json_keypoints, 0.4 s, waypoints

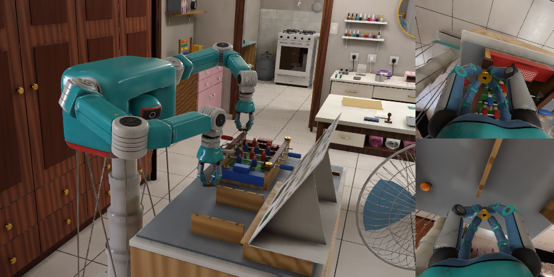R 435 -134 91, 0 0 -100, -31 -95 0, 19, tips 0 -16 123, 15 0 122, 0 17 123, -17 0 124. L 349 378 116, -1 1 -100, 44 90 1, 18, tips 0 15 122, 16 0 122, 0 -16 123, -16 0 122. Base. Camera 963 -1267 675, -41 85 -33, 90 44 4
{"right": {"points": [435.2, -134.8, 210.7, 441.5, -116.0, 90.8, 429.4, -153.0, 90.6], "thumb": [0.0, -15.6, 123.2], "index": [14.6, 0.0, 122.3], "middle": [0.0, 16.7, 123.4], "ring": [-17.4, 0.0, 123.7]}, "left": {"points": [349.5, 376.9, 235.9, 357.2, 395.5, 116.0, 340.5, 361.0, 115.7], "thumb": [0.0, 15.5, 122.4], "index": [15.7, 0.0, 122.4], "middle": [0.0, -16.3, 122.6], "ring": [-16.2, 0.0, 122.4]}, "base": [0.0, 0.0, 0.000]}

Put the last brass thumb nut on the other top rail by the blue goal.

{"right": {"points": [424.8, -99.5, 221.4, 423.0, -87.0, 101.4, 426.5, -111.0, 101.4], "thumb": [0.0, -3.5, 117.3], "index": [3.6, 0.0, 116.3], "middle": [-3.0, -1.3, 114.4], "ring": [2.5, 0.0, 113.7]}, "left": {"points": [349.3, 376.9, 236.1, 353.8, 389.0, 116.2, 343.4, 367.5, 116.0], "thumb": [0.0, 0.6, 114.5], "index": [-5.3, -3.0, 110.4], "middle": [1.0, 5.7, 110.5], "ring": [4.8, -3.0, 110.4]}}
